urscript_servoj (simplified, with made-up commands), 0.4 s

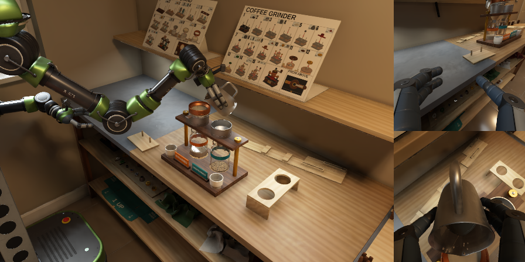R joints 32 42 91 37 -97 99, 685 -536 1096, 41 -33 -85, -59 -81 3, 70, tips 0 -43 145, 12 45 147, -12 43 147. L joints -21 -37 127 67 -56 16, 359 -6 906, 81 -52 -28, -58 -80 -17, 62, tips 0 40 146, 12 -39 146, -12 -39 146. Torso joints 597. Base. Camera -130 -1288 1623, 58 63 -52, 74 -67 0
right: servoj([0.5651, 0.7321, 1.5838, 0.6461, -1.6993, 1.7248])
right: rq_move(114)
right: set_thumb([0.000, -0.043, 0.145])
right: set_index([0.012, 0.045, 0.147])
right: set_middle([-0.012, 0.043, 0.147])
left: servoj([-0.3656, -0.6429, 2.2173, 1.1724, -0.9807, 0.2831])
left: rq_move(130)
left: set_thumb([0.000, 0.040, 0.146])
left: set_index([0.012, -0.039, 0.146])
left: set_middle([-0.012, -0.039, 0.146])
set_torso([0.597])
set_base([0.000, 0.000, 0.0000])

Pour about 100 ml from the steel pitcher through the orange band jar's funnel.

right: servoj([0.5650, 0.7319, 1.5878, 0.6462, -1.7006, 1.7260])
right: rq_move(144)
right: set_thumb([0.000, -0.009, 0.136])
right: set_index([0.012, 0.015, 0.142])
right: set_middle([-0.012, 0.014, 0.142])
left: servoj([-0.3652, -0.6435, 2.2173, 1.1733, -0.9807, 0.2818])
left: rq_move(129)
